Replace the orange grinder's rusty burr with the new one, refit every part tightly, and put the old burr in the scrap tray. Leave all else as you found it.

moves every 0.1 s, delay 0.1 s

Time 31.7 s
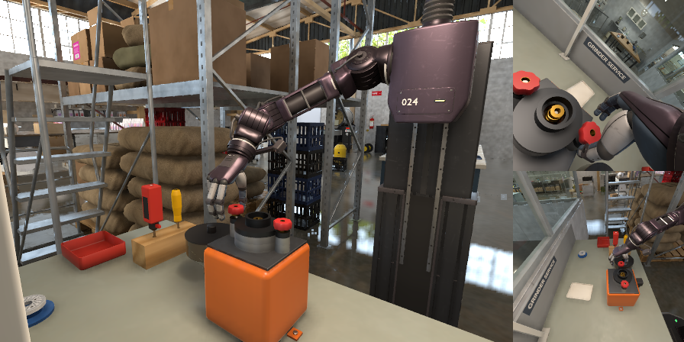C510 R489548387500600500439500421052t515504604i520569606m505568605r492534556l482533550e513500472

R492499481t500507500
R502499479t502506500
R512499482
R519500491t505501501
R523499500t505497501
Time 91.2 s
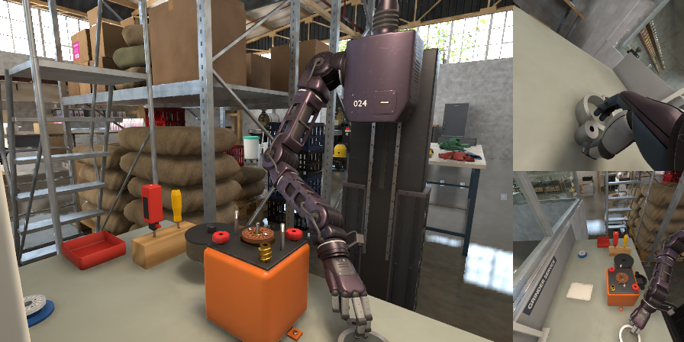C510 R549594364503598481513481403045t513511604i520568606m505568606r491534556l482533550e521532453

R496455502502507500500
R494450503503511500500t500493500e486493505
R492449504503513499500
R491449504503515499500
R491449504504516499500
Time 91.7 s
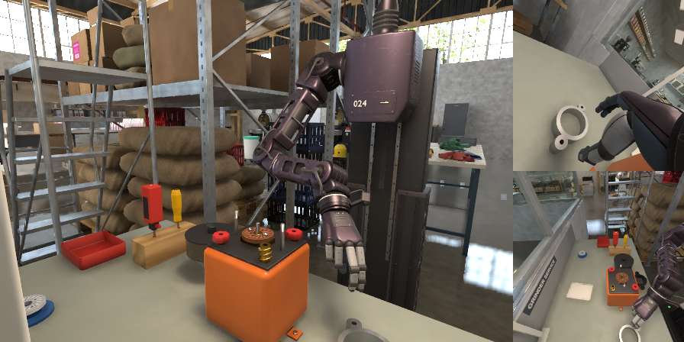C510 R546569366501599485496485401062t513502605i520577606m505577606r491534556l482533550e514529455

R492455504504515499500
R493467503503511500500
R494475502502508500500e490489490
R496477502501507500500e473471483
R493477503502507499500e453442473
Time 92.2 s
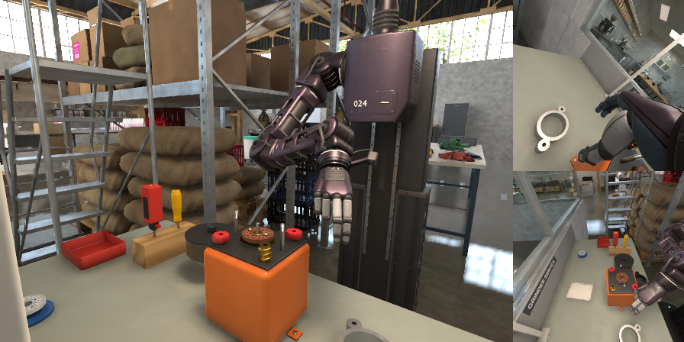C510 R541550368499599489475490404062t513502605i520577606m505577605r491534556l482533550e512526451

R480476509503510499500e445421476
R465476517504514499500e452419490
R458482522504513499500e464434508
R455490524503511499500e473450521
R455496524502509499500e479466531
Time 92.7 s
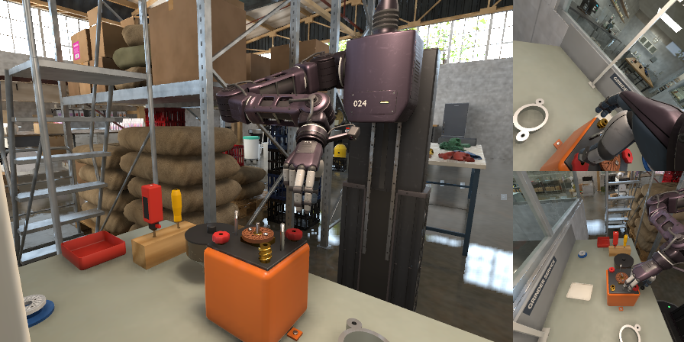C510 R526539376499600494456494410062t513502605i520577606m505577605r491534556l482533550e488491445

R454499523502509499500e484480537
R454500523503508500500e488488539
R455500523503508500500e492491537
R455499523502509500500e494490536
R456499522502508500500e496491534
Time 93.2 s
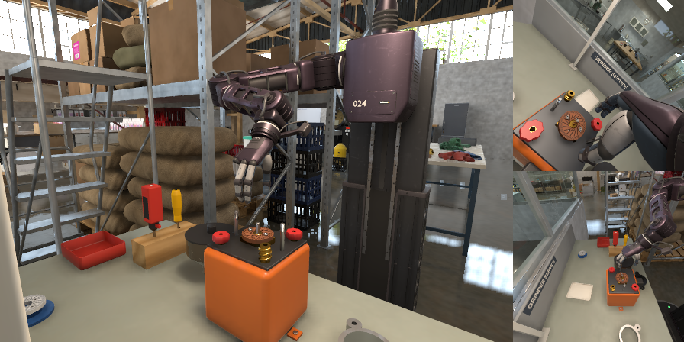C510 R501539389500600498442498418062t513502605i520577606m505577605r491534556l482533550e480480464

R463500519501507500500e498493528
R473500514501505500500e500498520
R486499507501503500500
R497500502
hold
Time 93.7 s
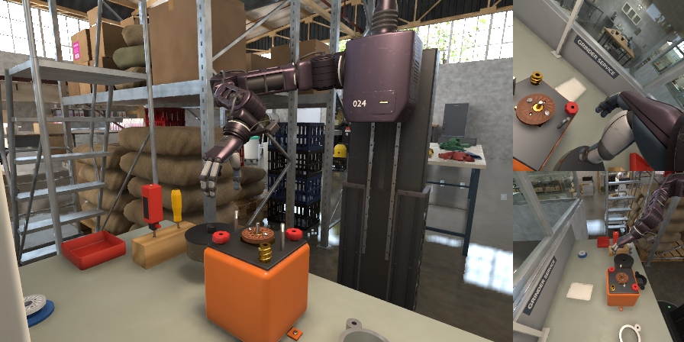C510 R486539396500600500435500424062t513502605i520577606m505577605r491534556l482533550e479477476

hold
R501499500
hold
B500498500
B500491500
B500482500
B500472500
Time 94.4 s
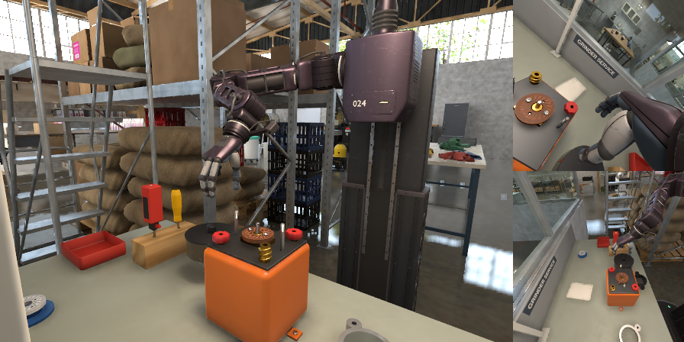C510 R485539397500600500435500424062t513502605i520577606m505577605r491534556l482533550e478477477

B500464500
B500457500
B500451500
B501446500
B501444500
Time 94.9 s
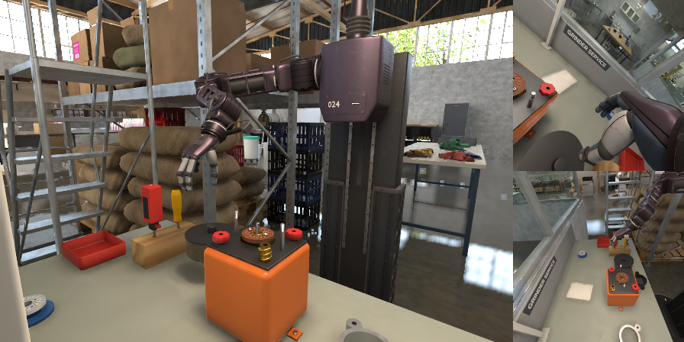C510 R469539409500600500435500424062t513502605i520577606m505577605r491534556l482533550e462477490

B500443500
B500443500
B500445500
B500449500
B500455501
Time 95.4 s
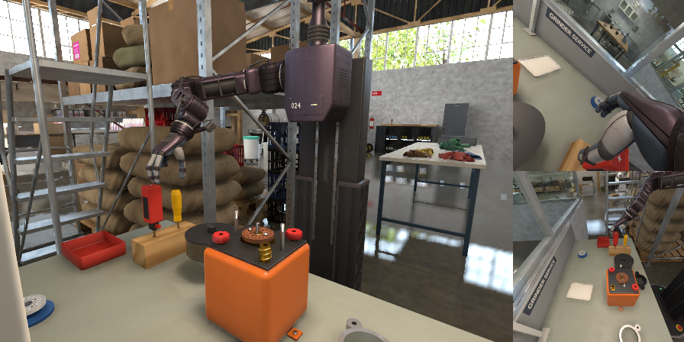C510 R444539428500600500435500424062t513502605i520577606m505577605r491534556l482533550e438477508

B501462501
B501470500
B500479500
B500488500
hold
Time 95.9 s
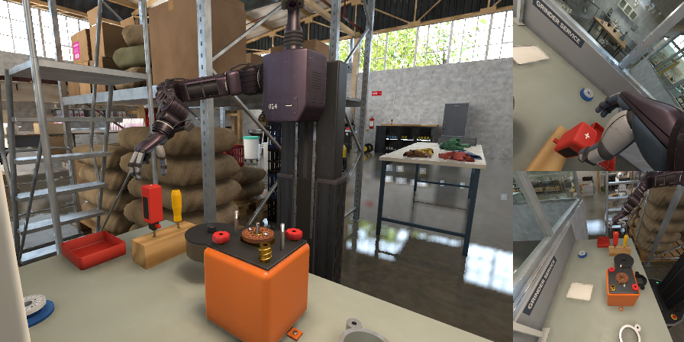C510 R429539439500600500435500424062t513502605i520577606m505577605r491534556l482533550e423477519

hold
hold
hold
hold
hold
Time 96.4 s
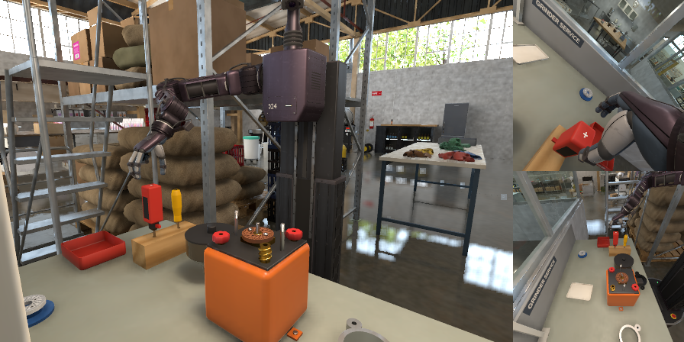C510 R429539440500600500435500424062t513502605i520577606m505577605r491534556l482533550e422477520

hold
hold
R503502499
R504503499
R504503500
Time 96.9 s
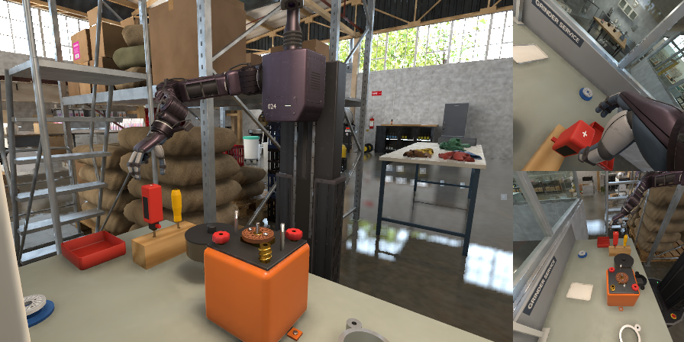C510 R429539440500600500435500424062t513502605i520577606m505577605r491534556l482533550e422477520

R502501500
hold
hold
hold
R500509501500498500500t500503500i500501500m500499500
R499518503500495500500t500508500i500498500m500496499r500500498l500500499
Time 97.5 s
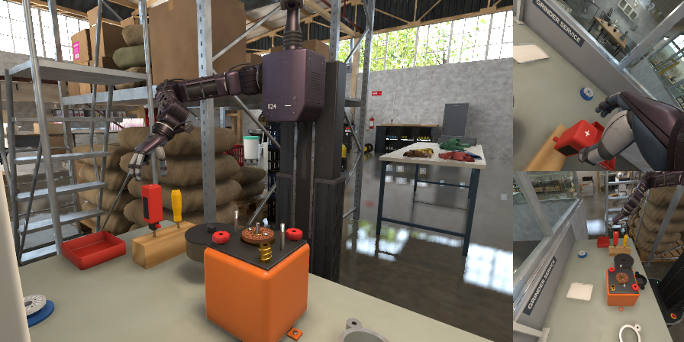C510 R429540440500600500435500424062t513502605i520577606m505577605r491534556l482533550e422478519

R498520503t500502500i500501500m500499500r500500499l501500500
R499517502500498501500t500498500i500499500r500500501
R501515500r500500501l500500501
R501513500500499500500
R501508500
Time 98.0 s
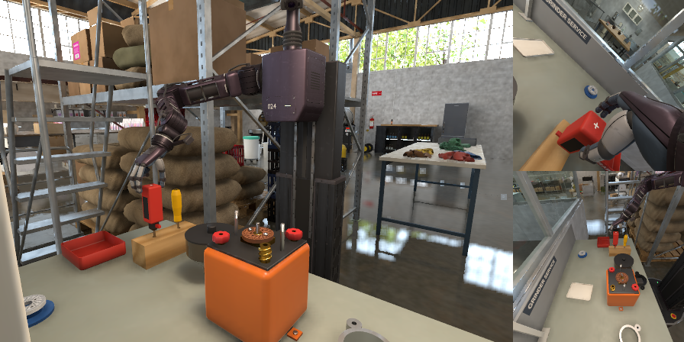C510 R428549441499600500439500421059t513504605i520576606m505575605r492534556l482533550e423482520

hold
hold
Rt500505500i500496500m500494500
Rt500511500i500490500m500488500
Rt500511500i500490500m500488500
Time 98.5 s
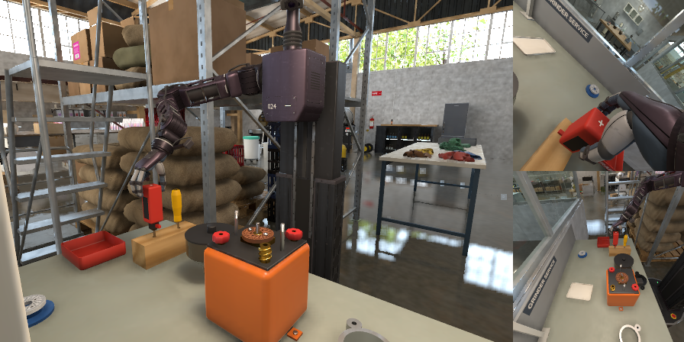C510 R428552441500600500439500421055t513506605i520574606m505572606r492534556l482533550e423483520

Rt500511500i500490500m500489500
Rt500505500i500493500m500494500
Rt500497499i500494499m500500499
Rt500503499i500497499m500497498
Rt501510499i500497499m500495498r500500498l501500498
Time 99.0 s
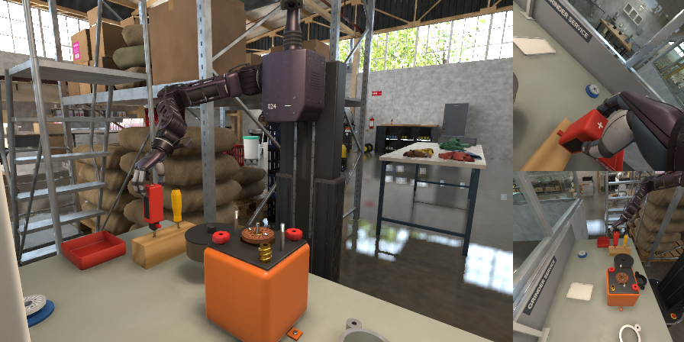C510 R428551441500600500439500421040t512510605i520562606m505563606r492534556l482533550e423483520

Rt501512499
Ri500497500m500495499r500500497
Ri499496500l501500498
Rr500500498
Rr500500498l500500498
R501499500500498500500
R501499500500487500500r500500498l500500498
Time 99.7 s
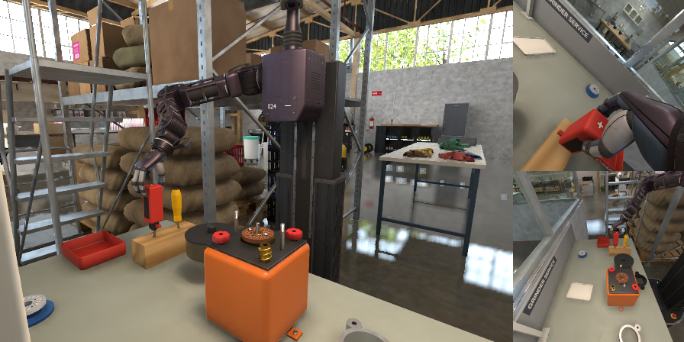C510 R428552441500600500440500420038t513512604i519563606m506563605r492534551l482533546e423483520

R501499500500476500500
R501499500500470500500r500500498l500501498e498486506
R502500500500468500500
R502500500500468500500
R502500500500469500500r500501499l500501499
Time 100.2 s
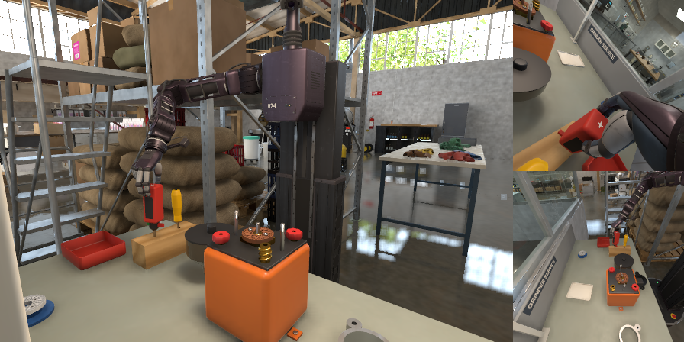C510 R429552441500600500483500401038t513512604i519563606m506563605r492534549l482534544e422478523

R501500500500472500500
R499499500500475501500
R500499500500475501500
R502499500500472500500t499509499i500495499r500501499
R503499500500469499500
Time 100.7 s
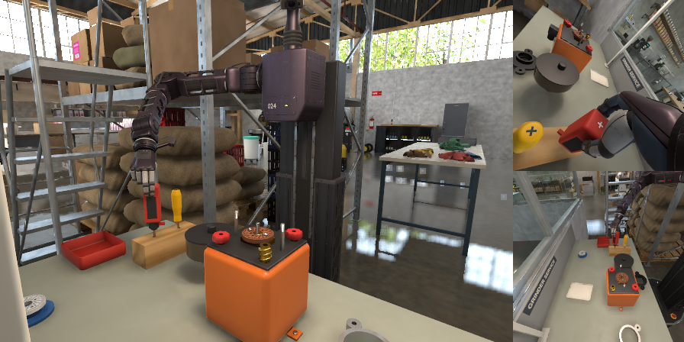C510 R428552441499600500532500405038t513513604i519563606m506563605r492535548l482535543e421471518

R502499500500468500500
R502499500500467500500
R502499500500467500500
R502499500500473500500
R502499500500485500500
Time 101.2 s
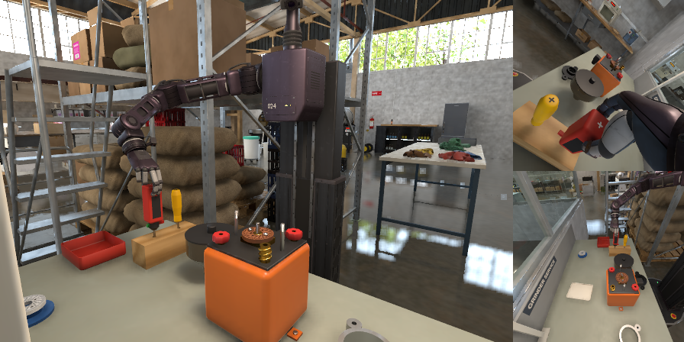C510 R428552441500600500579500438038t513512605i520563606m506563605r492535547l482535543e423480512

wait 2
R501499500
hold
Rt500506499i500498499m500496499
Rt500501500i500499500m500499500
Rt500498500i500502500m500502500
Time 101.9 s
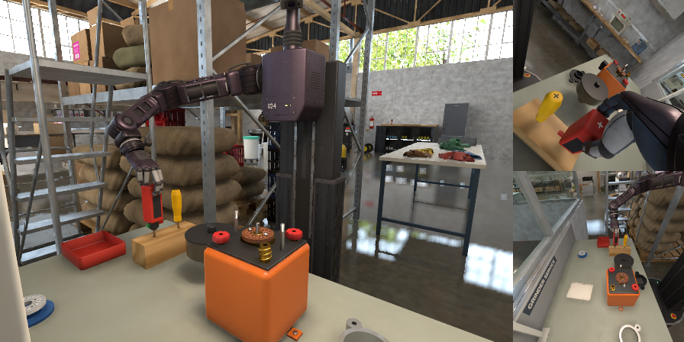C510 R428552441500600500583500444039t512511604i520563605m506563605r492535547l482535543e423481509

Rt500497500i500504500m500504500
Rt500493500i500510500m500509500r500500501l500500501
Rt500490500i500512500m500512500r500499503l500499503
Rt500493500l500499502
Rt500497500r500499505l501499504
Rr500499504
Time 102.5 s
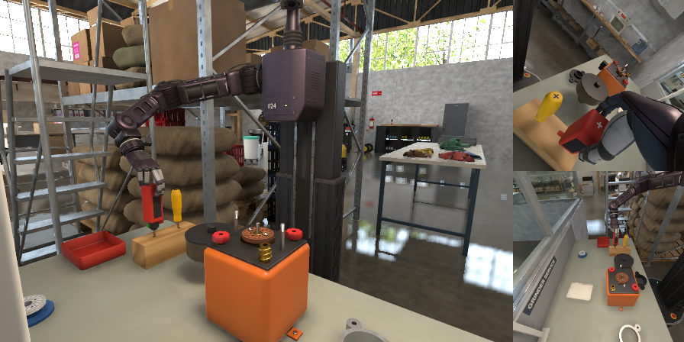C510 R428551441500600500583500444061t512502605i520576606m506575605r492535550l482534545e423481509

Rr500500504l500499503
Rr500500502l500499502
Rr500500502
Rl500500501
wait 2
R501490500
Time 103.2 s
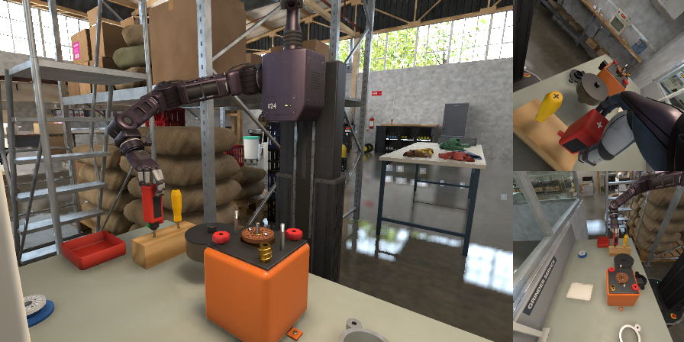C510 R428551441500600500583500444063t512502605i520577605m506577605r492534556l482533550e423481509

R501481500
R502478501
R501480500e498488505
R501488500e499491503
hold
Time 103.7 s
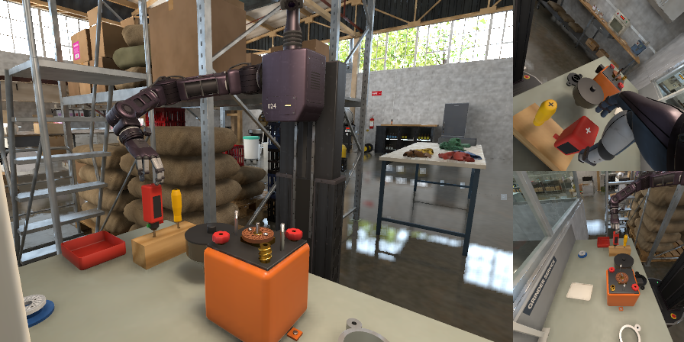C510 R428543441500600500583500444063t512502605i520577605m506577605r492534556l482533550e422476511

hold
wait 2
R503500498499502499500
R504500496499505496500
R504500495499509493500e501512503
R504500494499513490500e502519506
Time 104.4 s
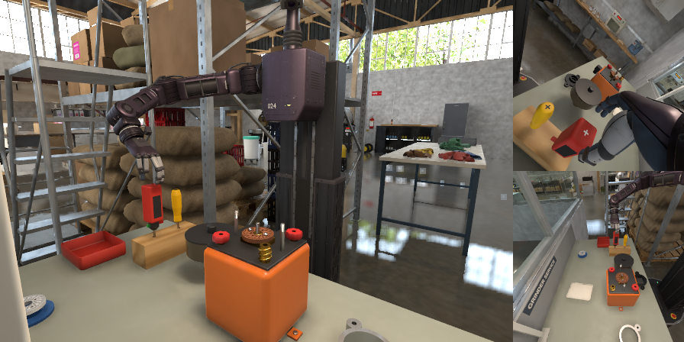C510 R429543440503600499581497442063t512502605i520577605m506577605r492534556l482533550e422476511

R503500494499516486500e504522509
R500500495499519484500e505524511
R496500496499522482500e506525513
R491499500499525479500e508526518
R486499504500527478500e509526519
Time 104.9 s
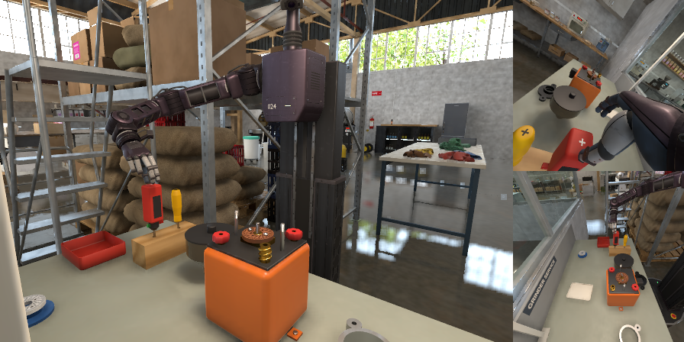C510 R430543437528596493556478420063t512502605i520577605m506577605r492534556l482533550e424488516

R481500510501528477500e511525522
R475500516501528477500e512523524
R471500521500528478500e512520525
R470501525500526479500e512516525
R470501528500525480500e512513524
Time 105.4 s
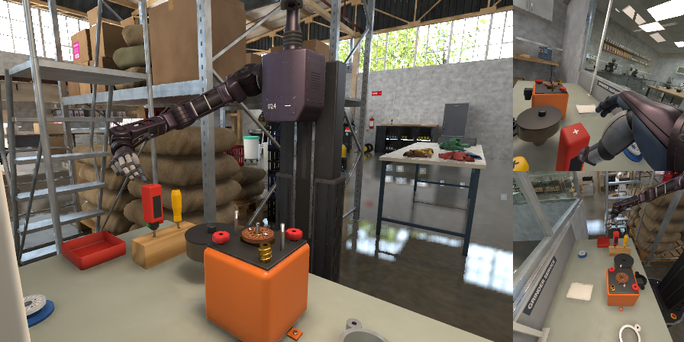C510 R419542442556578472498467406063t512502605i520577605m506577605r492534556l482533550e430500528

R471500529500523483500e511510523
R474500528500519486500e510507520
R478500526500516488500e508506516
R484499520500512491500e507504512
R490499514500508494500
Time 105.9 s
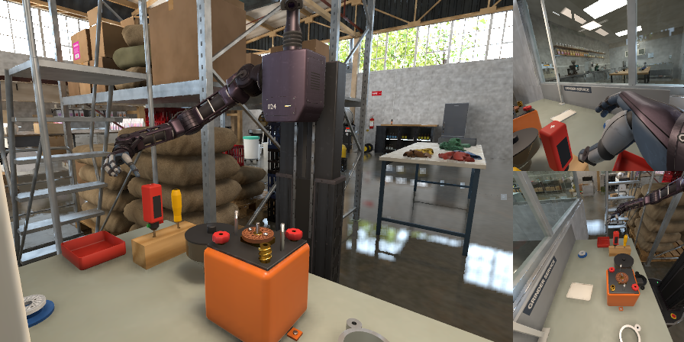C510 R404542457562559448453475415063t512502605i520577605m506577605r492534556l482533550e436505539

R496500506
hold
R501499499500500500500
hold
hold
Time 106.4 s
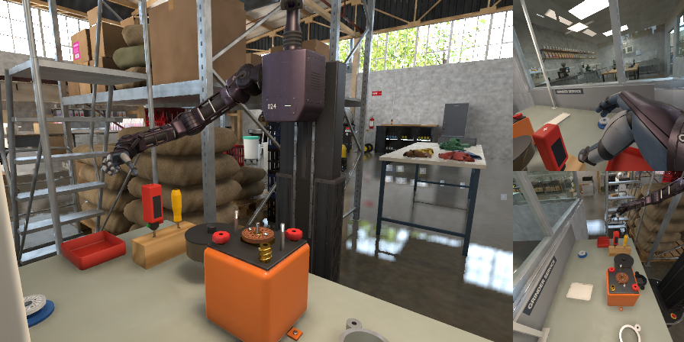C510 R400542460561556443445478419063t512502605i520577605m506577605r492534556l482533550e437505541

R502500500
R502501499t500496500i500504500m500504500
R506509496
R511520493
R517531490
R519536488
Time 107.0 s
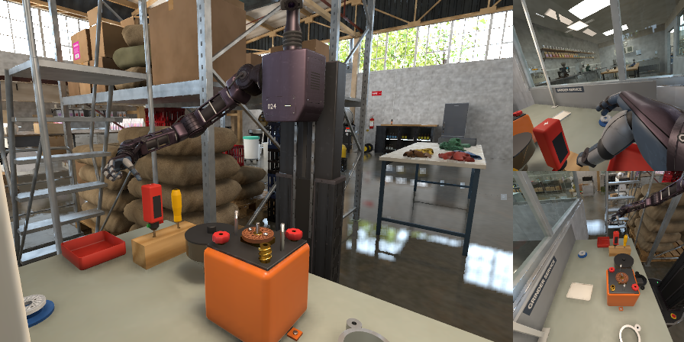C510 R403548458561556443445478419070t512498605i520581605m506580605r492534556l482533550e438508540

R518532489
R514525491
R508514495
R503505498
R501500500
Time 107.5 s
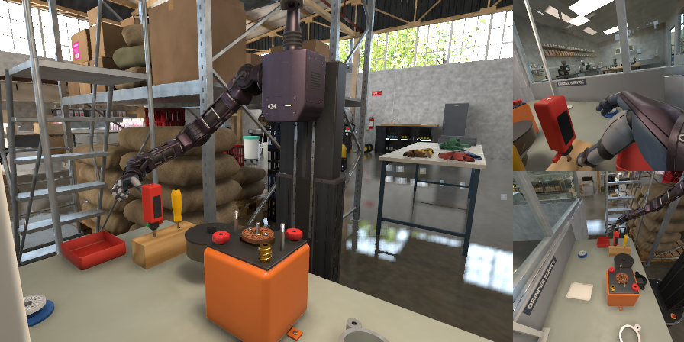C510 R410561454561556443445478419070t512498605i520581605m506581605r492534556l482533550e443516535

hold
hold
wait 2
R511507494
R521516488t500504500i500496500m500495500
R527521484500500501500
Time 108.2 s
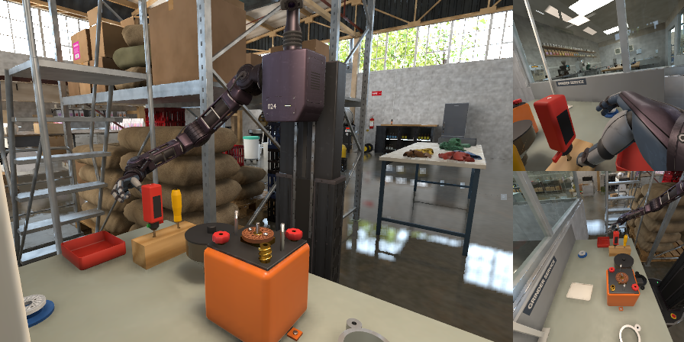C510 R411562453561556444446478419070t512498605i520581605m506581605r492534556l482533550e443517535

R527520483t500504500i500496500
R525517485t500503500i500499500e509510495
R520513487t501508500i500496500m500496500r500500498l500500499
R517510489t500502500i500499500m500498500r499500500l501500500
R516509489t500506500i500496500m500496500r500500499l500500499
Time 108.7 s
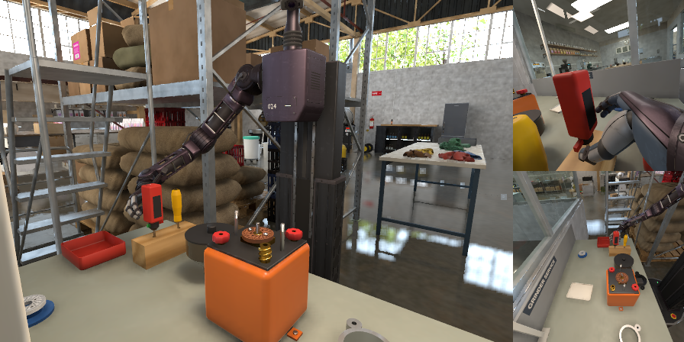C510 R424572446560556444446477419059t513504605i520576605m506575605r492534555l482533550e449523532

R510505493t500501500i500499500m500499500r500500501l500500501
R503502497t500505500i500497500m500497500r500500499l500500499
R500500498t500509499i500496500m500496499r500500498l501500498
R499500498t500511499i500495500m500495499
Rt500512499i500493500m500494499r500500498l501500498
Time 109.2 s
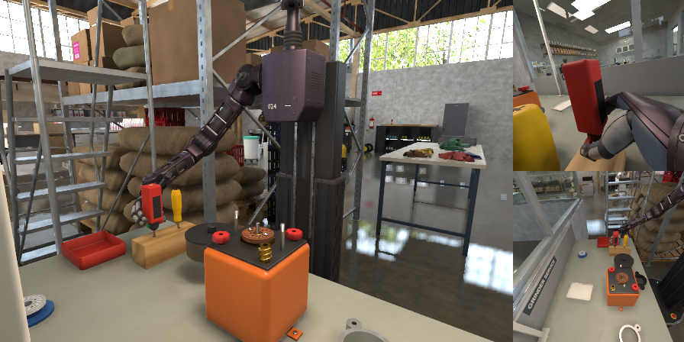C510 R428574442560556444446477419050t513509605i520573605m506570605r492534554l482533549e451525530

R500499498t500511499i499492500m499494500r500500498l501500498
Rt501510499i500494499m499491499r500500498
R501500499t501511499m499490499r500500498l500500498
Rr500500498l500500498
Rt500512498r500500498
Rr500500498l500501499
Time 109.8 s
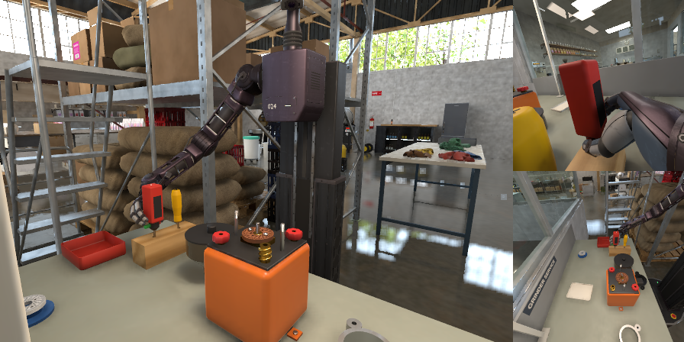C510 R427574442560556443446477419042t513514605i520567605m505569605r492533550l483533545e451525529

hold
Rt500508499i500497500m500493499
Rt500503500i500499500m500497500
Rt500499500i500501500m500501500r500500501l500499500
Rt500497500i500503500m500503500
Rt500495500i500505500m500506500
Rt500486500i500512500m499513500r500500502l500500502
Rt500488500i500509500r500499502l500500503
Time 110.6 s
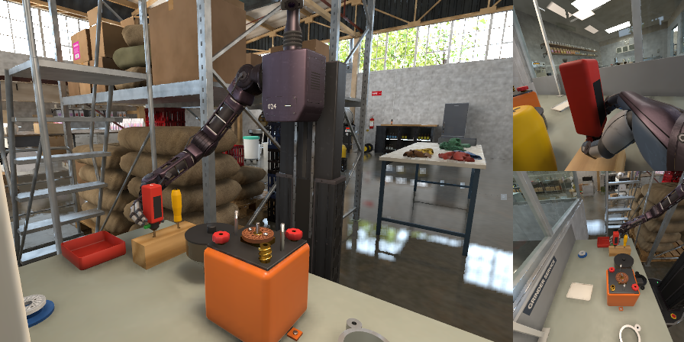C510 R428574442560556444446477419051t513510605i520572605m506574606r492533550l482533544e451526529

Rt500492500i500505500m500503500r499501504l500500505
Rm500497500r500501503l500500503
Rr500501503l500500502
Rl500500501
hold
Rr500500501
